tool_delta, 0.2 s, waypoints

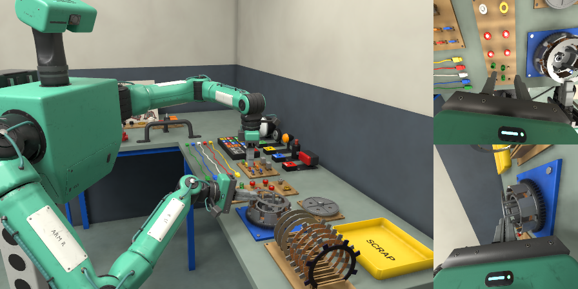R 110 484 913, 94 23 26, -22 97 -6, 2. L 118 440 1097, 0 100 0, 1 0 -100, 40. Base. Camera 585, 0 33 95, 100 0 0

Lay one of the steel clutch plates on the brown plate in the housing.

R500509503501499499499 L500500500 B500500500
